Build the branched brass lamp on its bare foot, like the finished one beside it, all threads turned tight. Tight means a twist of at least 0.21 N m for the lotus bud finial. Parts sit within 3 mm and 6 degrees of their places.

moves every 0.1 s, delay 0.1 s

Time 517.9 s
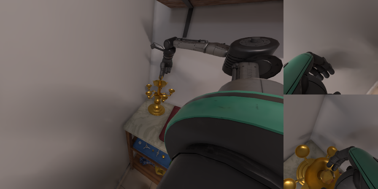C535 R535572409484593468518535592045t515517624i523577626m507576625r490540566l479540559e579520327 L415658232500600494569496427039t515480624i521426625m504426626r488425622l472424609e481598150 E454534

R496501501500442500500
R496501500500442500500
R497500500501442500500
R497500499501442500500
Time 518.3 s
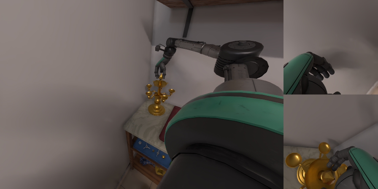C535 R534573409514593467443535574045t515517624i523577626m507576625r490540566l479540559e575522330 L415658232500600494569496427039t515480624i521426625m504426626r488425622l472424609e481598150 E454534

R497500498500442500500
R497501497500442500500
R497501497500442500500
R499500497499442500500
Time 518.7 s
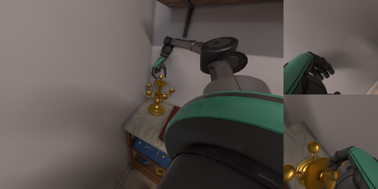C535 R534573409533594489406534506045t515517624i523577626m507576625r490540566l479540559e563521336 L415658232500600494569496427039t515480624i521426625m504426626r488425622l472424609e481598150 E454534

R500500497499442500500
R500500496500442500500
R501500496500443500500
R502500497499448499500
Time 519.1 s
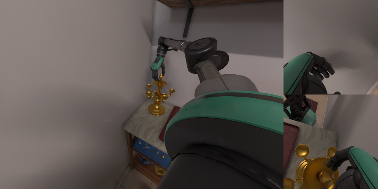C535 R534573409530594518433534434045t515517624i523577626m507576625r490540566l479540559e552522339 L415658232500600494569496427039t515480624i521426625m504426626r488425622l472424609e481598150 E454534

R502499498499455499500
R501499499500472500500
R501500500500489500500
R501500500
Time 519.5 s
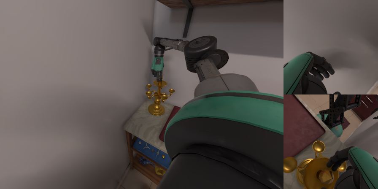C535 R534573409517594531477534409045t515517624i523577626m507576625r490540566l479540559e551521339 L415658232500600494569496427039t515480624i521426625m504426626r488425622l472424609e481598150 E454534

hold
Rt500502500i500497500m500498500
Rt500505500i500494500m500495500
Ri500494500m500495500
Rt500504500i500493500m500495500
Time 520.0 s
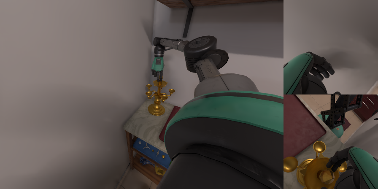C535 R534573409517594531477534409040t515519624i523574626m507574625r490540566l479540559e551521339 L415658232500600494569496427039t515480624i521426625m504426626r488425622l472424609e481598150 E454534

Rt500504500i500493500m500495500
Rt500504500i500493500m500495500
Rt500504500i500499499m500495500
Rt500504500m500495500
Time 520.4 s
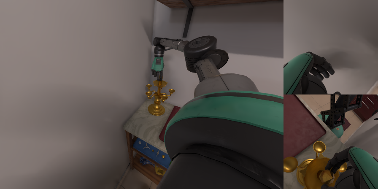C535 R534573408517594531477534409028t515524624i524567626m507567625r490540566l479540559e551521339 L415658232500600494569496427039t515480624i521426625m504426626r488425622l472424609e481598150 E454534

Rt500499500m500495500
Rt500505499i499493499m500497499r500500499
R500500500t501511497i499491498m499495497r500500497l500500497
Rt501515497i499490498m499494497
R500500501500502500500t501515496r500500497
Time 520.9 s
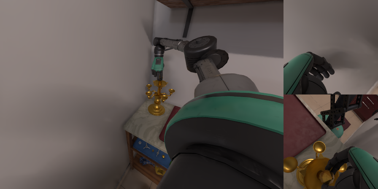C535 R534573408517594531477534409025t515525624i524566625m506565625r490540565l479540559e551521339 L415658232500600494569496427039t515480624i521426625m504426626r488425622l472424609e481598150 E454534

R499500501500515500500r500500497l501501498
R498500501500531500500i499490497m500493497r500500497l501501498
R498500502501543501500t503515496r500500497l500501498
R498500503501549501500
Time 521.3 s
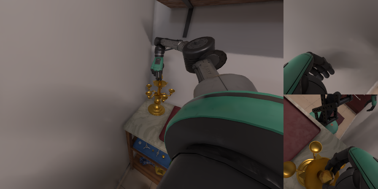C535 R534573409524594526458534416024t513526624i524566625m506564625r490540561l479540555e550522340 L415658232500600494569496427039t515480624i521426625m504426626r488425622l472424609e481598150 E454534

R499499503501552500500t504513497i498493498m500496498r500501497l500500498
R500499503501553500500e519495494
R501499502501553500500t504515496i498492498m500495498r500501498l500501498
R501499502501553501500t504516496i498491498m500494498r500501498l500501498
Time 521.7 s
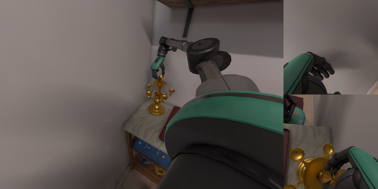C535 R534573409535593504412535467024t514526624i524566625m506564624r490541558l479541553e555522338 L415657232500600494569496427039t515480624i521426625m504426626r488425622l472424609e481598150 E454534

R501498501501554501500t505517496i498490498
R502498501501554500500r499501499
R502498500500553500500r499501499
R502498499501553500500
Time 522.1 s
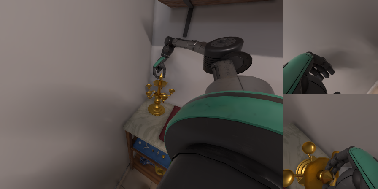C535 R534573409527594478415535540024t513526624i524566626m506564625r490542556l478542551e567521334 L415657232500600494569496427039t515480624i521426625m504426626r488425622l472424609e481598149 E454534

R502498499501553500500
R502498498501553500500
R502497497501553500500e514497490
R501497497500552500500
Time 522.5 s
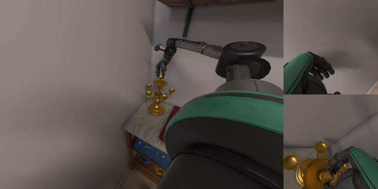C535 R535573409503594465467534588024t513527624i524566626m506565625r490543556l478542551e577523329 L415657232500600494569496427039t515480624i521426625m504426626r488425622l472424609e481598150 E454534

R501497497500553499500
R501497496500553499500t506516496i498488497m500492497
R500497496501553499500
R500497496500553499500
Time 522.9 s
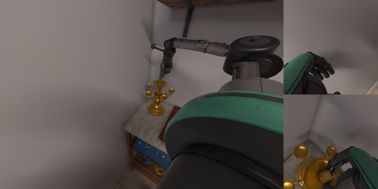C535 R535573409478593472538535586024t513527624i524567626m506565625r490543556l478542551e579518326 L415657232500600494569496427039t515480624i521426625m504426626r488425622l472424609e481598150 E454534

R500497496500553499500
R499497496500553500500
R498497496500553500500
R498498497500553500500e472487509
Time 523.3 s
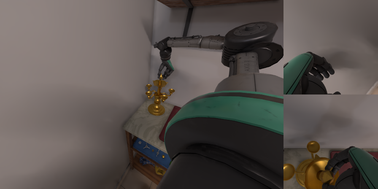C535 R535573408465593496588535534024t514527624i524567626m506565625r490543556l478542551e573512327 L415657232500600494569496427039t515480624i521426625m504426626r488425622l472424609e481598150 E454534

R498498498500548499500
R498498498500541499500
R498498499500526500500t506516495i498488496
hold
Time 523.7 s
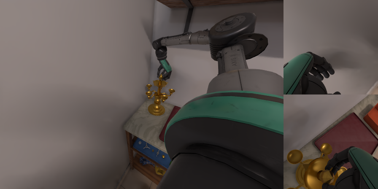C535 R535573408471594520589534469024t514527624i524567626m506564625r490543556l478542551e563508331 L415658232500600494569496427039t515480624i521426625m504426626r488425622l472424609e481598150 E454534

hold
hold
Rt504513497i498490497m500494498
Rt502505499i499496499m500498499
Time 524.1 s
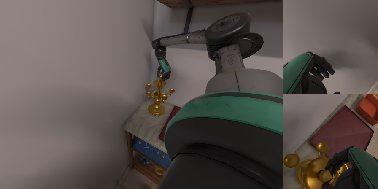C535 R535573408472594522586534461024t515527624i524567626m506564625r490543556l478542551e561508331 L415657232500600494569496427039t515480624i521426625m504426626r488425622l472424609e481598150 E454534

Rt500499500i500501500m500501500
Rt500499500i500501500m500501500
Rt500498500i500501500m500502500
Rt500498500i500502500m500502500
R500499500t500495500i500505500m500505500r500500501l500500501
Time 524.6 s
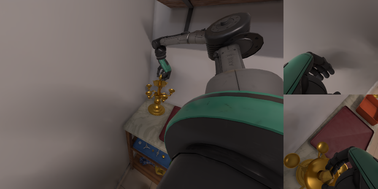C535 R535573408472594522586534461028t515525624i524569626m506567626r490543556l478542551e561508331 L415657232500600494569496427039t515480624i521426625m504426626r488425622l472424609e481598150 E454534

Rt500493500i500508499m500510499r500500503l501498503
Ri500506499m500508499r501497505l500498503
Ri500503500m500504500r500498506l501498505
R500500500500498500500r500499503
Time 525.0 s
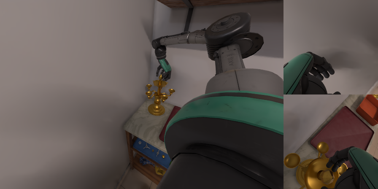C535 R535573408472594522586534462043t514518624i524576625m506576625r490541559l478540554e561508331 L415658232500600494569496427039t515480624i521426625m504426626r488425622l472424609e481598150 E454534

R501500501500484500500i500499500r500500502l500500503
R501499501500467500500r500500502l500500502
R502499502500454500500
R502499503500447500500r500500502l501500502e525507491
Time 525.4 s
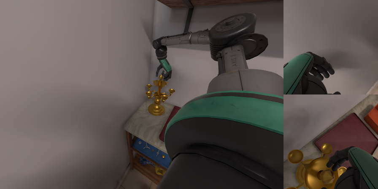C535 R535573408468594515592534483044t514517624i524576625m506576625r490540563l478539558e565509330 L415658232500600494569496427039t515480624i521426625m504426626r488425622l472424609e481598150 E454534

R501500503499443500500r500500502
R499500503500442499500
R498500504500442499500
R497500504500442500500
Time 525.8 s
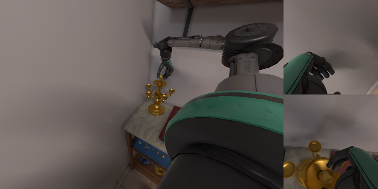C535 R535573408466593490581535547044t514517624i524576625m506576625r490540565l479539560e575514327 L415658232500600494569496427039t515480624i521426625m504426626r488425622l472424609e481598150 E454534

R497500503500443500500
R497501502500443500500
R497500501500442500500
R496501501500442500500
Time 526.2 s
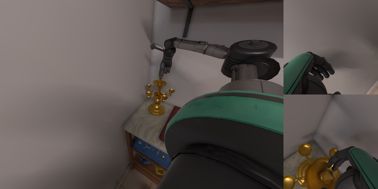C535 R535573409488593467509535593044t515517624i524576625m506576625r490540566l479539560e579522327 L415658232500600494569496427039t515480624i521426625m504426626r488425622l472424609e481598150 E454534

R496501500500442500500
R496500499500442500500
R497500499500442500500
R497500499500442500500
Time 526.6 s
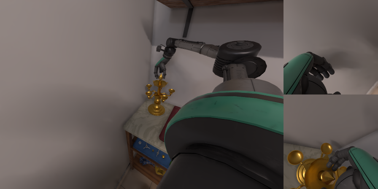C535 R534573409514593467443535575044t515517624i524576625m506576625r490540566l479539560e573522331 L415658232500600494569496427039t515480624i521426625m504426626r488425622l472424609e481598150 E454534

R497500498500442500500
R497501497500442500500
R499501496500442500500
R500500496500442500500
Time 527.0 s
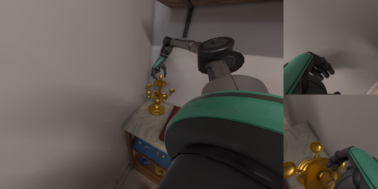C535 R534573409534594492406534497044t515517624i524576625m506576625r490540566l479539560e560521337 L415658232500600494569496427039t515480624i521426625m504426626r488425622l472424609e481598150 E454534

R501500496499442500500
R501500497499443499500
R502500497499447500500
R502499498500455500500
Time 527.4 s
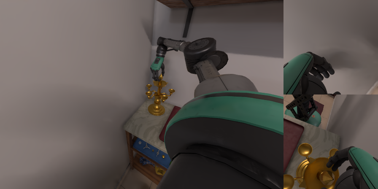C535 R534574409528594521440534427044t515517624i524576625m506576625r490540566l479539560e551522340 L415658232500600494569496427039t515480624i521426625m504426626r488425622l472424609e481598150 E454534

R502499499500472500500
hold
hold
hold
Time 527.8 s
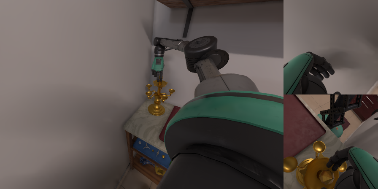C535 R534573409517594531477534409044t515517624i524576625m506576625r490540566l479539560e551521339 L415658232500600494569496427039t515480624i521426625m504426626r488425622l472424609e481599150 E454534

R500500500500500500500t500502500i500498500m500498500
Rt500505500i500495500m500495500
Ri500495500
Rt500504500i500495500m500495500
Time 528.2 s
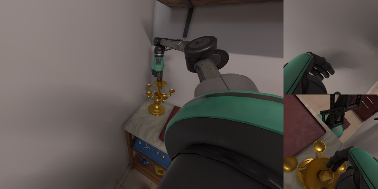C535 R534574409517594531477534409042t515518624i524575625m506575625r490540566l479539560e551521339 L415658232500600494569496427039t515480624i521426625m504426626r488425622l472424609e481598150 E454534

Rt500504500i500495500m500495500
Ri500495500m500495500
Rt500504500i500495500m500495500
Rt500504500i499500500m500495500
